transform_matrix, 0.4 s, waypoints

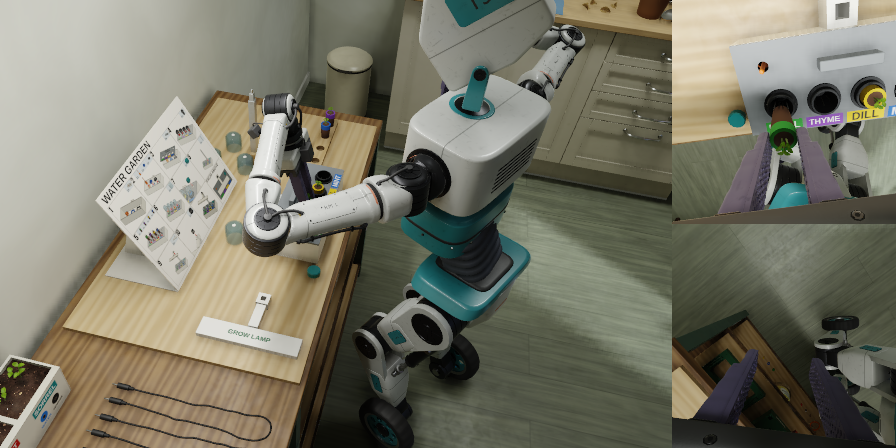R 290 -322 191, 0 0 -100, -97 25 0, 58. L 299 279 180, -23 -13 -96, 51 -86 0, 29. Base. Camera -416 1030 1148, 45 -54 -71, -73 -68 6
right matrix: -0.252 -0.968 0.000 0.290 -0.968 0.252 -0.002 -0.322 0.002 0.000 -1.000 0.191; gripper: 0.058
left matrix: 0.832 0.505 -0.231 0.299 0.488 -0.863 -0.130 0.279 -0.264 -0.005 -0.964 0.180; gripper: 0.029
base: 0.000 0.000 0.000

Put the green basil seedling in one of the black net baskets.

right matrix: -0.251 -0.968 0.000 0.290 -0.968 0.251 -0.002 -0.322 0.002 -0.001 -1.000 0.191
left matrix: 0.831 0.506 -0.231 0.298 0.489 -0.863 -0.129 0.279 -0.265 -0.006 -0.964 0.142; gripper: 0.027
